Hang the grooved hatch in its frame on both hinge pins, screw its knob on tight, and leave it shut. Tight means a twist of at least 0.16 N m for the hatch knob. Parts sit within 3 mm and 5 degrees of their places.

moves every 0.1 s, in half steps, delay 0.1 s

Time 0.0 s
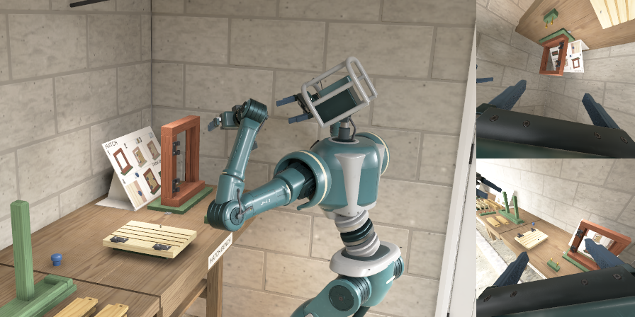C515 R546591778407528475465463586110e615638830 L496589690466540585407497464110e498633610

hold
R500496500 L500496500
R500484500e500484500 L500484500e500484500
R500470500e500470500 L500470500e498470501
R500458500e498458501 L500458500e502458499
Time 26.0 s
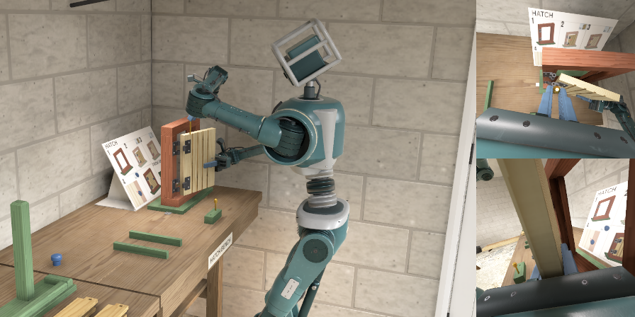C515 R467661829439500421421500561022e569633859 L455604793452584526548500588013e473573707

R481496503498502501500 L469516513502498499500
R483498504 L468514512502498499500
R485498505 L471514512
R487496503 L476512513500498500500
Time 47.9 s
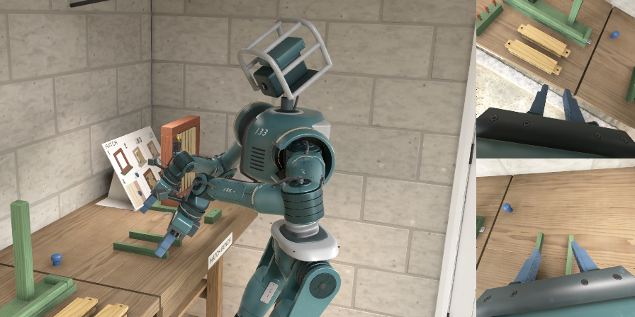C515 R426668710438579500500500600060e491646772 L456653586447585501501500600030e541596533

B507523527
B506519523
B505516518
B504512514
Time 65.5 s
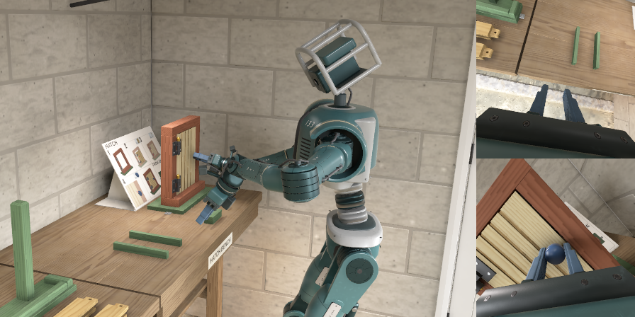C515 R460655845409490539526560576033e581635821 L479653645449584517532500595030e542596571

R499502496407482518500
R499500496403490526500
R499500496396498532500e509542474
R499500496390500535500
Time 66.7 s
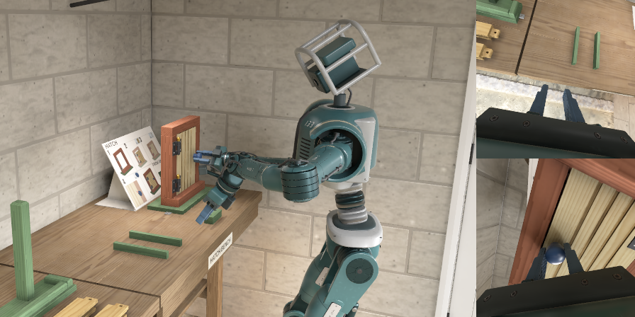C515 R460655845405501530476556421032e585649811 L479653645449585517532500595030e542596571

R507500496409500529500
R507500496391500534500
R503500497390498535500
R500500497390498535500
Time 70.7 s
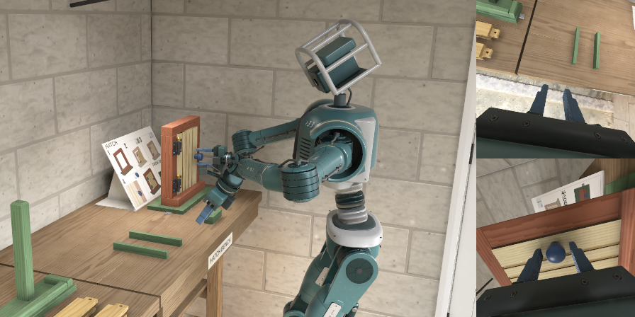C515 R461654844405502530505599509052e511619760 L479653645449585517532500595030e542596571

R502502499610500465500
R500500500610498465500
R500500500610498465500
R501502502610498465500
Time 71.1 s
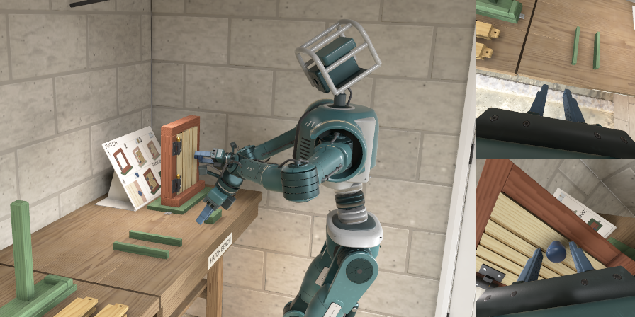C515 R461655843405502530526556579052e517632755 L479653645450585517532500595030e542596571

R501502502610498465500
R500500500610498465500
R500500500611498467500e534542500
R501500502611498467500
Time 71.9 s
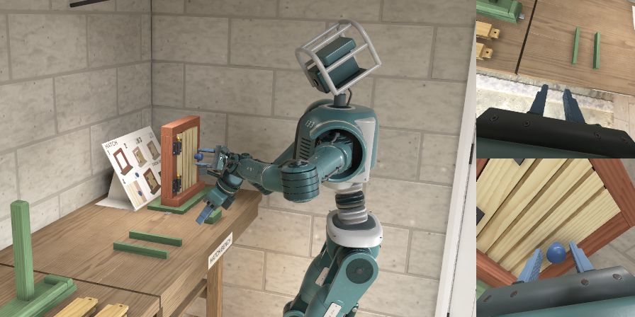C515 R461655844405502531511408538052e533653754 L479653645449585517532500595030e542596571

R500500500610498465500
R502500499612498464500e544528517
R501500502612500464500
R500500500610500465500
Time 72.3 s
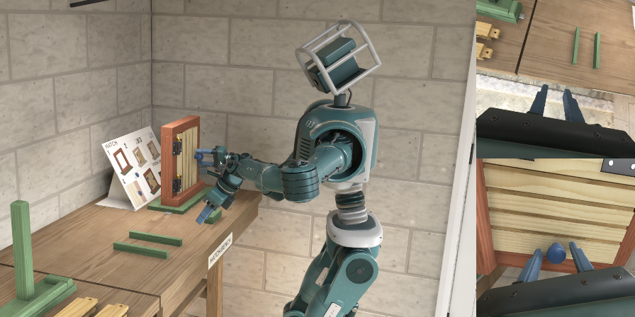C515 R462655844405502530485411457052e543660758 L479653645449584517532500595030e542596571

R500500500610498465500e545524527
R500498500610498465500
R500500500610498465500
R500500500610498465500e549512535
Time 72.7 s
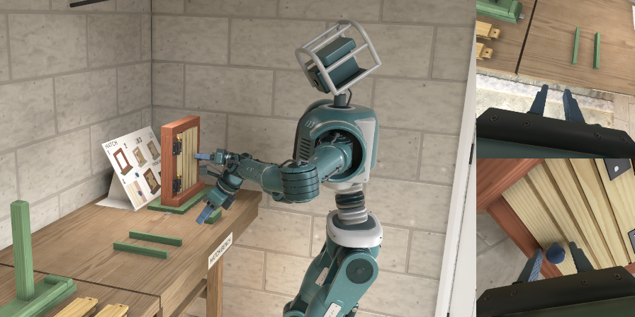C515 R462655844405502530471468410052e553665764 L479653645450585517532500595030e542596571

R500500500610500465500
R500498500610500465500
R500500500610498465500e549504547
R500500500610498465500
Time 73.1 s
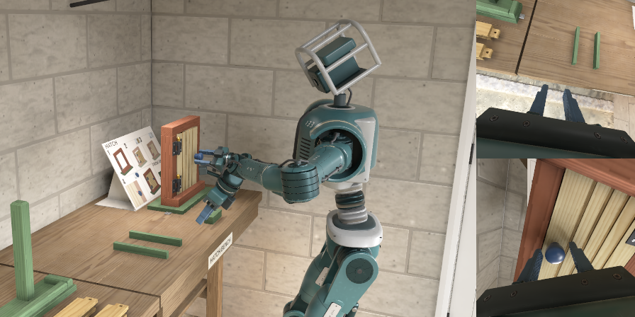C515 R461655844405502531477561424052e564667773 L479653645449585517532500595030e542596571

R500500500610500465500
R502498499610500465500e549486556
R502500499612498464500
R500500500612498464500e554464583
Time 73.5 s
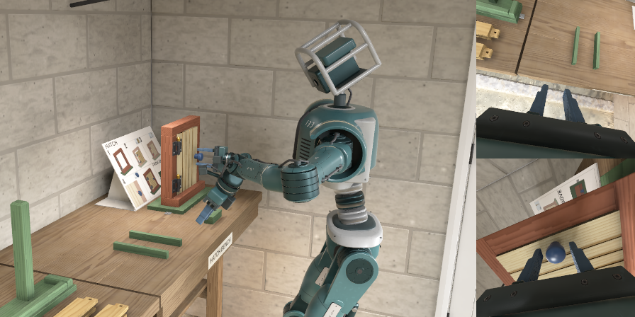C515 R462655844405502531500600496052e574666784 L479653645449584517532500595030e542596571

R500500500610500465500e547458581
R500500500609498466500
R499498498607498465500
R500500500607500465500e511480528
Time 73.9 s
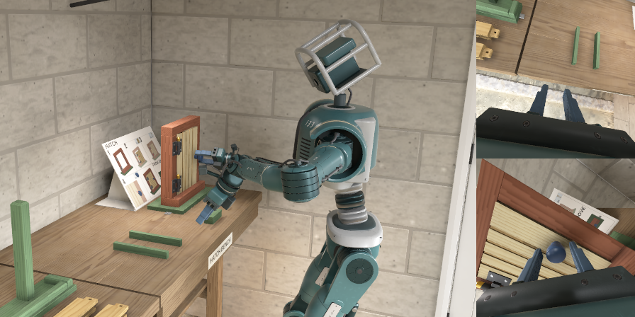C515 R462655844405501530524566571052e584658800 L479653645449585517532500595030e542596571

R500500500610498465500
R500498500617498464500
R500500500613498465500
R500502500610500465500e506480522
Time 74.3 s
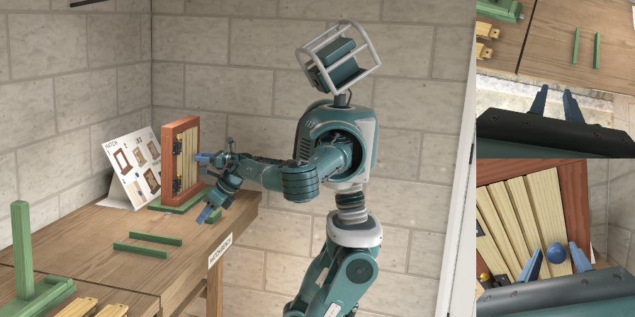C515 R462655844405502530530496595052e585654805 L479653645450585517532500595030e542596571

R500502500607500465473
R500498500590500472500
hold
R500500500
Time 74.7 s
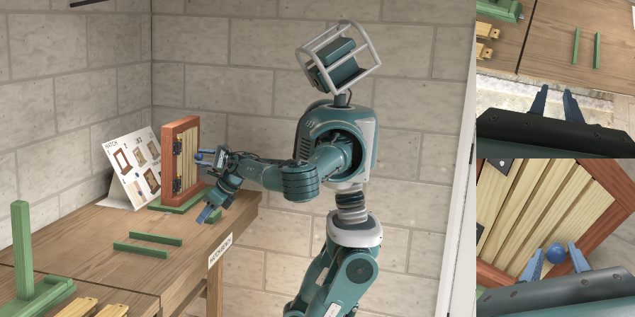C515 R462655844405502530518423562047e587650809 L479653645449584517532500595030e542596571

hold
hold
R501502502454500514500
R504502502406500529492
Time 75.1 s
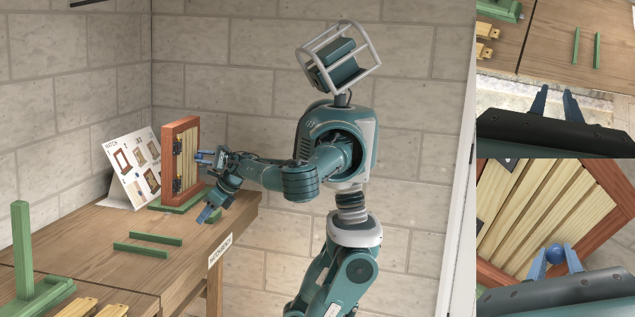C515 R462655844405501531517419556032e587650809 L479653645449585517532500595030e542596571

R504502502389500533500
R503502503389500533500
R501502502389500533500
R500502503389500533500
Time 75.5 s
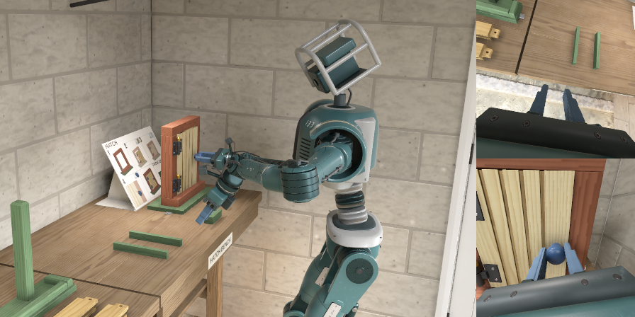C515 R462655844405501531530485594032e586653807 L479653645449585517532500595030e542596571

R500502503389500533500
R498502501389502533500
R498502501390502535500
R500500500389502533500
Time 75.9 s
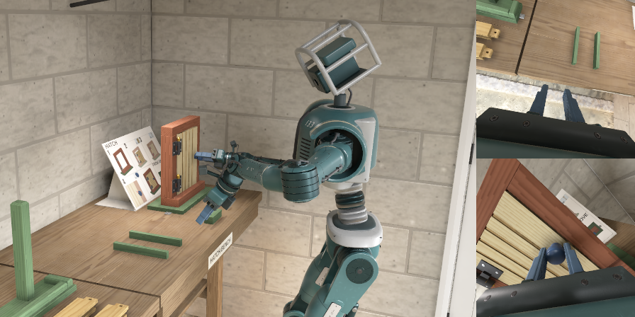C515 R462655845405501530523567570032e586654806 L479653645449585517532500595030e542596571

R498500501389502533500
R498500501390502532500
R499500498390500532500
R499498498389500533500e493512482
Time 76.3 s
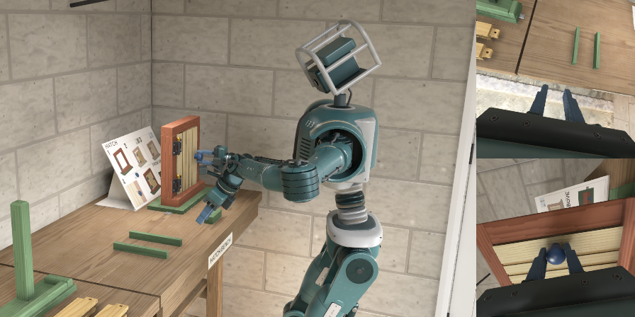C515 R462655845405501531499600495032e585656803 L479653645449585517532500595030e542596571

R499498498389500533500
R499498498390500535500
R499496498391500534500e480522465
R500496500390500535500e471528451
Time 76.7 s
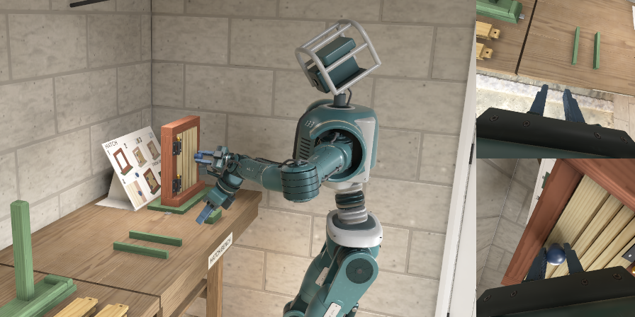C515 R461656845405501531476560424032e582659798 L479653645449585517532500595030e542596571

R500496500390500535500
R500496500391500536500
R501494502391500536500
R501496502391502536500e449514438
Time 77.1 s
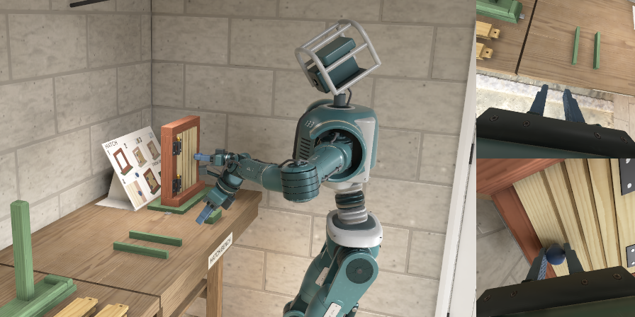C515 R461656844405502530470476408032e575665786 L479653645450585517532500595030e542596571

R501496502391502536500
R501496502390502535500
R500496503390502535500
R500498503390504535500e444492451
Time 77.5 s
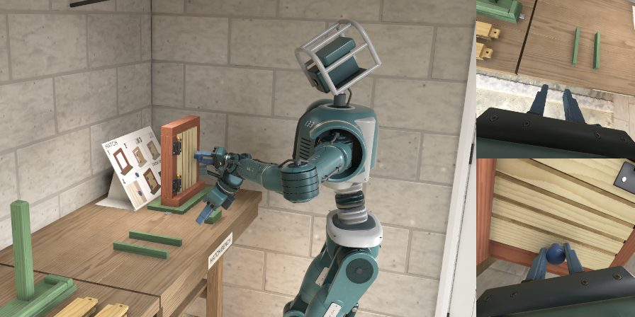C515 R461655844404502529486410459032e564667774 L479653645450585517532500595030e542596571

R500498503390504532500
R500500503390502532500
R500500503390502535500
R500502503389502533500
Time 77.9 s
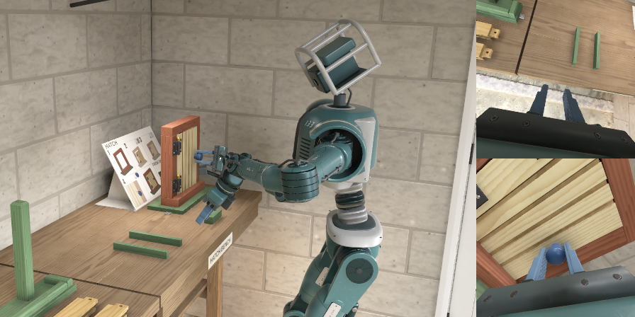C515 R461655844405501530511409539032e553665765 L479653645449585517532500595030e542596571

R500502503389502533500
R500502500389500533500
R500502500389500533500e451470477
R499502498390500535500
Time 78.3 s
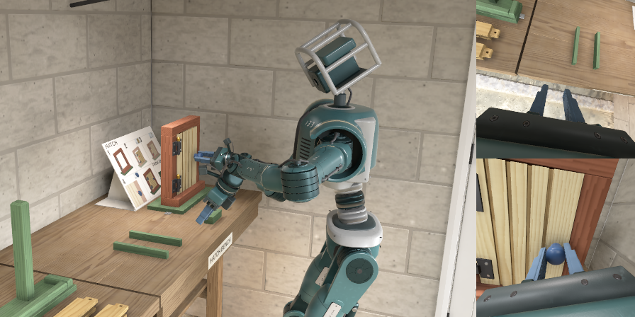C515 R461655844405501531528463589032e543660759 L479653645449585517532500595030e542596571

R497502500388500536500
R496502498388500536500
R497502497389502533500
R497502497389500533500
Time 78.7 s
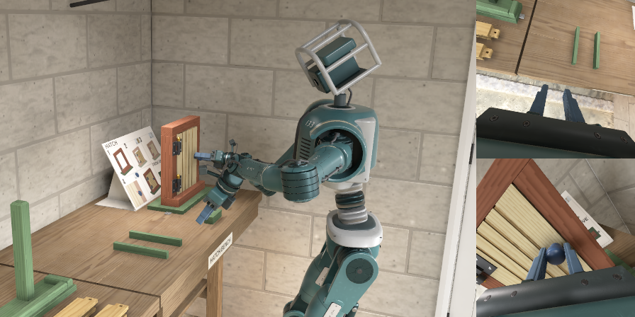C515 R461655844405501530525558578032e533653755 L479653645449585517532500595030e542596571

R496500498390502535500e454450493
R496500501391502534500e435420498
R497498503407502528500e421386513
R498500501423502522500e421356537
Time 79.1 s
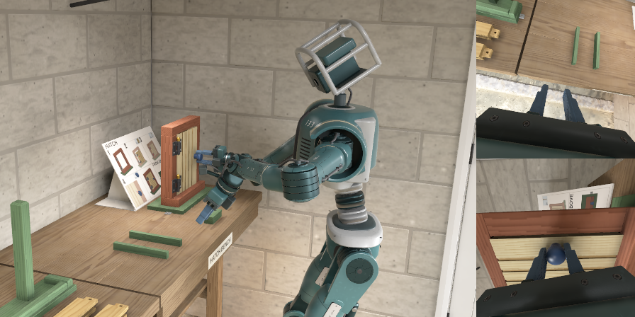C515 R461655844405501531506598518032e522641754 L479653645449584517532500595030e542596571

R497498500432500519520e439348564
R496498495451498514500e466384556
R497498497478498506500
R500500500494500500500
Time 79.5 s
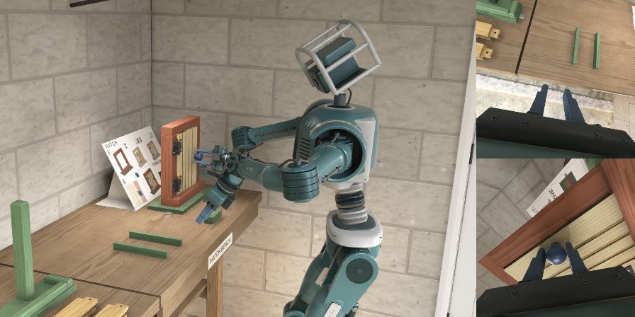C515 R460654844405501530488591460044e509613764 L479653645449584517532500595030e542596571

hold
hold
hold
hold
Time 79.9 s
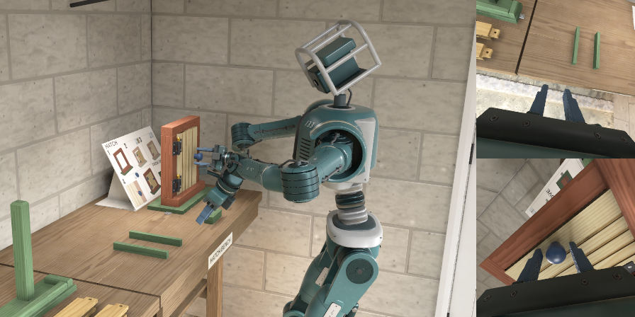C515 R460654844405501530488590458052e509611765 L479653645449585517532500595030e542596571

R504502499547500483500
R506502498593500470500
R503502497610498465500
R503502500610498465500
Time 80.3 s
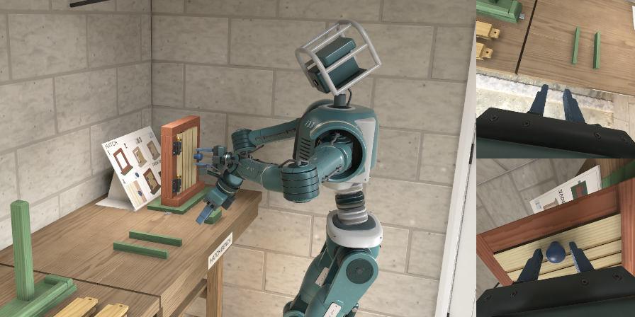C515 R461655844405502531502600501052e510617761 L479653645449585517532500595030e542596571

R503502500610498465500
R501502502610498465500e524554482
R503502503610498465500
R501502502609498466500
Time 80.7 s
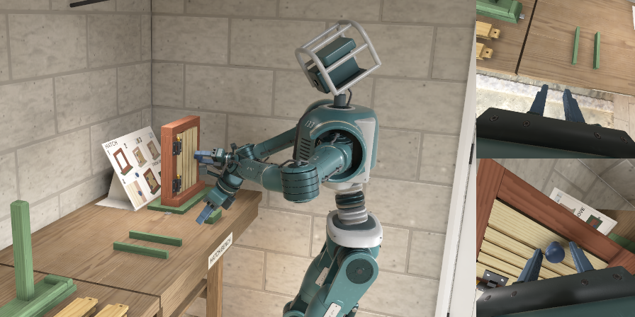C515 R461655844405502530525563574052e515630756 L479653645450585517532500595030e542596571

R501500502609498466500
R503500503610498465500e533546495
R503500503610498465500
R501500502611498467500
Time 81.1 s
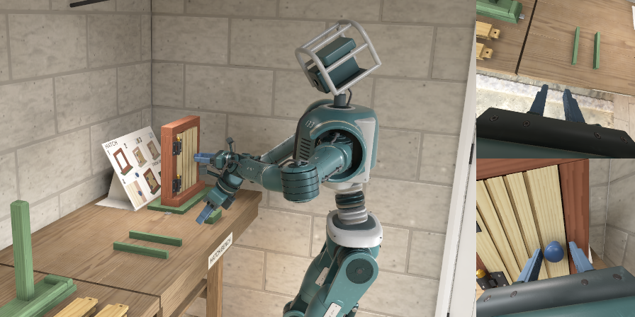C515 R462655844405503530529481594052e522641754 L479653645449584517532500595030e542596571

R501500502611498467500e537542503
R501498502610500465500
R501498502610500465500
R502500499610498465500
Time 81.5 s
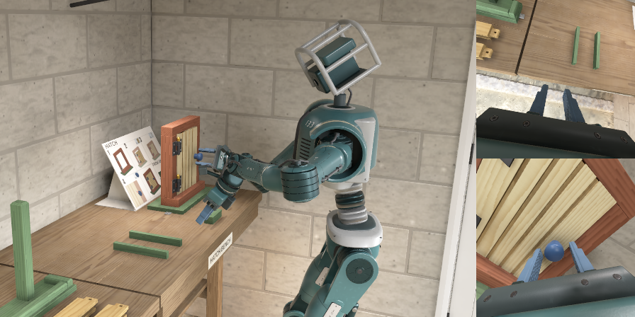C515 R462655844405502531513412546052e530650754 L479653645450585517532500595030e542596571

R502500499607498465500e540532513
R501498502609498466500
R500498500610498465500
R500500500610498465500e544528520
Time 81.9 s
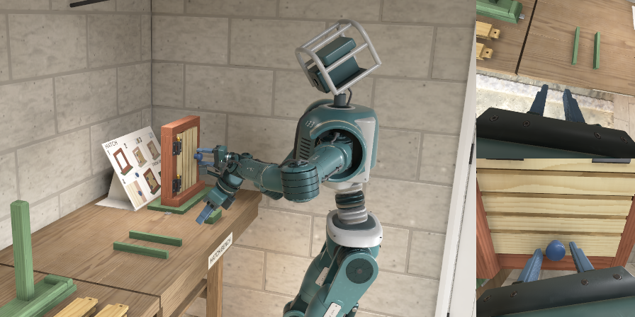C515 R462655845405502530488407466052e540658757 L479653645449585517532500595030e542596571

R500498500610498465500
R500498500610500465500
R502500499610500465500e546520526
R502500499610498465500
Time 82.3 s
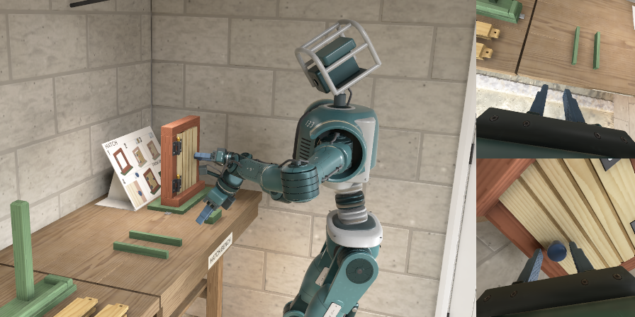C515 R462655844405502531471468410052e550664763 L479653645450585517532500595030e542596571

R500500500610498465500e546514534
R500500500610500465500
R500500500610500465500
R500500500610498465500e548502543
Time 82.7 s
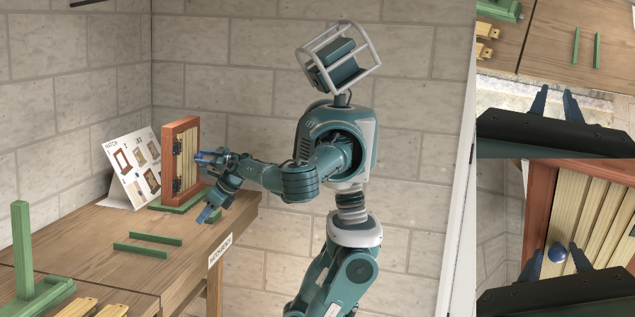C515 R462655844405502531475552418052e560667770 L479653645450585517532500595030e542596571

R500500500610498465500
R499500498610500465500
R499500498610500465500
R500498500610500465500
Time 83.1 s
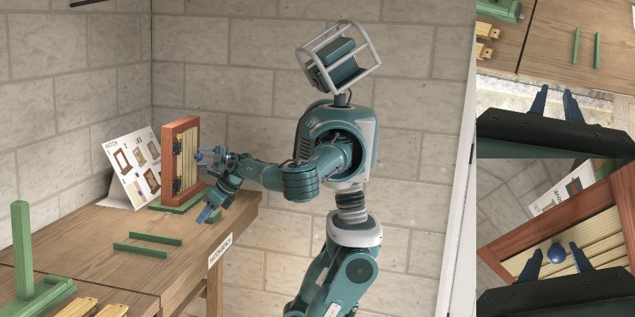C515 R462655844405502531494597475052e571667780 L479653645449585517532500595030e542596571

R501500502609500464500e559462589
R500500500609498464500
R500500497609496466500e532460565
R500502497609498466500e520470544
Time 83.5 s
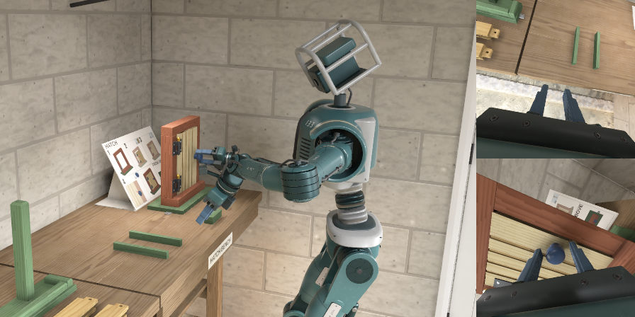C515 R462655845405502531522575563052e582660797 L479653645449585517532500595030e542596571

R499500498610500465500
R500498500610498465500
R500500500609498464500e507482520
R500502500602500467473
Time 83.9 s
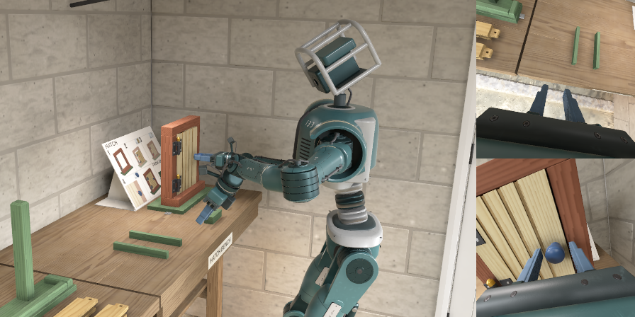C515 R462655844405502530530508595052e585655804 L479653645450585517532500595030e542596571

R500498500564500482500e504492510
R500500500
hold
hold
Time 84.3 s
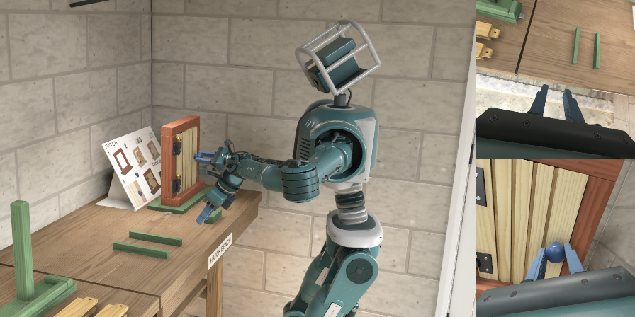C515 R462655844405501530527458587033e586653807 L479653645450585517532500595030e542596571

hold
R500500503500500500492
hold
hold
R500500500454502514500
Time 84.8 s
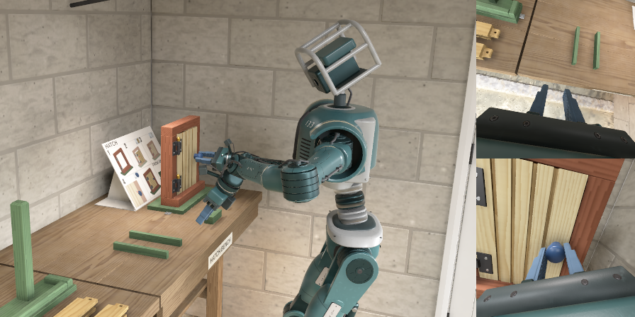C515 R462655844405502530527458587032e586653807 L479653645449585517532500595030e542596571

R498500501406502529500
R497500500390500535500
R496500501390502535500
R496500501391502534500
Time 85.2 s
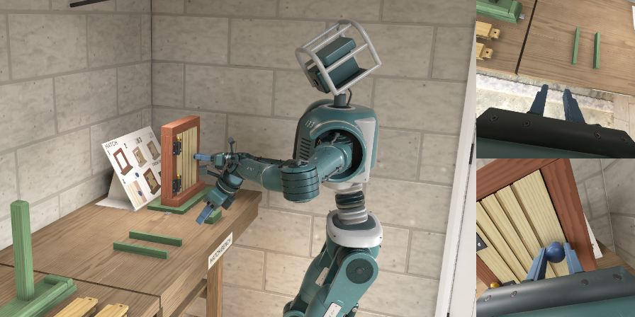C515 R462655844405501530529525592032e586654806 L479653645449585517532500595030e542596571

R496500501391502534500
R496500501390502535500
R494500502389502533500
R496500501390502532500
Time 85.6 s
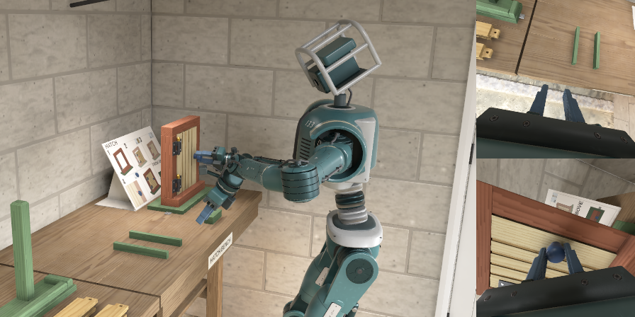C515 R461655845405501530513591540032e584655804 L479653645449585517532500595030e542596571

R497500500390502532500e489516478
R496500498390500532500e486518472
R496500498391500534500
R497500497391500534500
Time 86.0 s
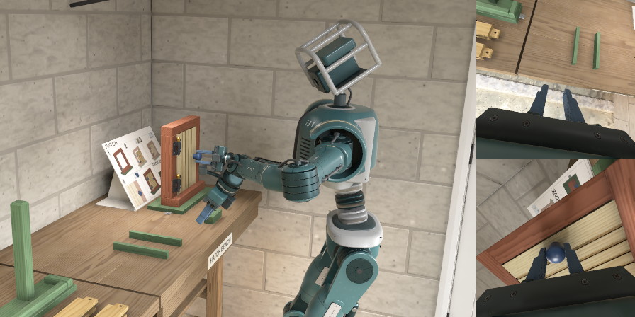C515 R461655845405501531488591459032e582658800 L479653645449584517532500595030e542596571

R499500498391500534500
R499500498390500535500e459530438
R499500498390500535500
R499500498391500534500
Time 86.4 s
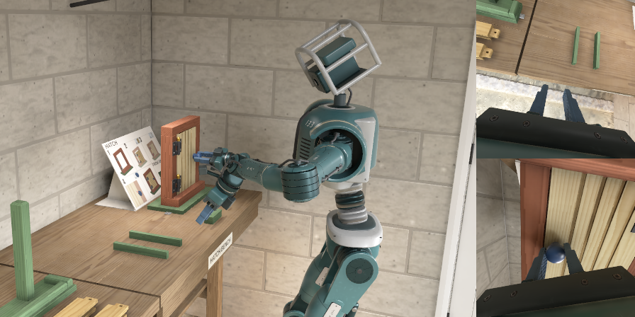C515 R460655844405502531471526408032e576664789 L479653645450585517532500595030e542596571

R499500498393500535500
R500500497391500536500
R499500498390500535500e448502447
R497500497390500535500
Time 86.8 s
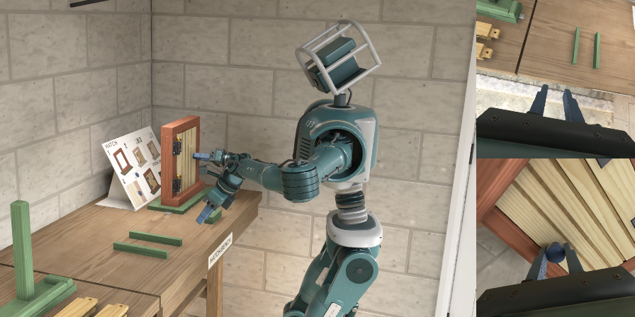C515 R460655844405502531474443422032e566667776 L479653645449585517532500595030e542596571

R499500498391502536500
R499500498390502535500
R499500498390500535500
R497500500390502535500e449478465
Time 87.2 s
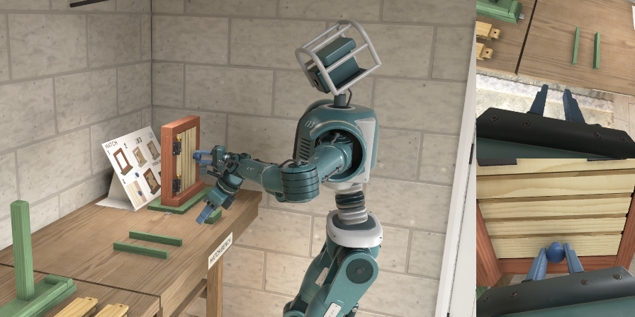C515 R460655844405501530496400493032e555666766 L479653645449585517532500595030e542596571

R497500500391502534500
R497500500391500534500
R497500500390500535500
R496500498390500535500
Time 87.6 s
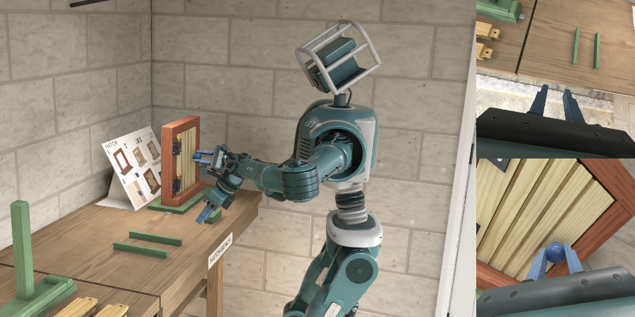C515 R460655844405501530518422560032e544661760 L479653645449585517532500595030e542596571

R496500498390502535500e449464478
R496500498390502535500
R496500498390500535500
R496500498390500535500
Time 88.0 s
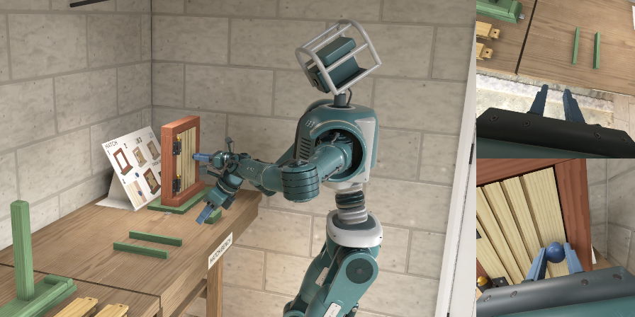C515 R460655844405501531530509595032e534654756 L479653645449585517532500595030e542596571

R496500498390502535500
R495500497387500535500
R493500498385498536500
R493500498385500536500e456444504
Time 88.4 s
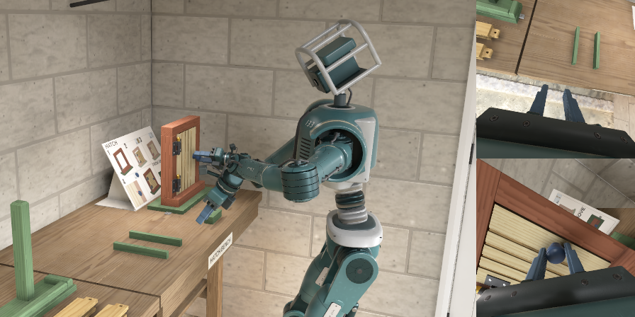C515 R460655844405501531522574563034e526645754 L479653645449585517532500595030e542596571

R494498500396502532500e444418509
R494498500433500521500
R494498500474498510500
Re494490505
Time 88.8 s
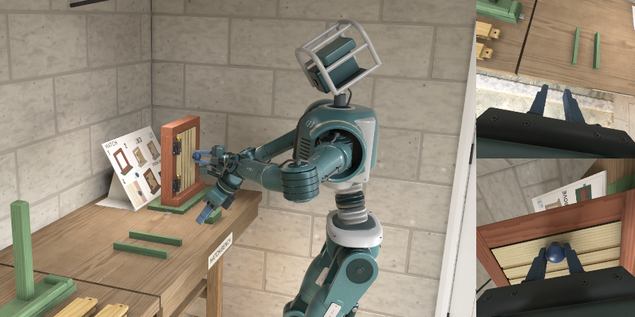C515 R459655844405502531501600499033e517633755 L479653645449584517532500595030e542596571

hold
hold
R497498503473500508500e482460513
R497498503443500517500e465420530
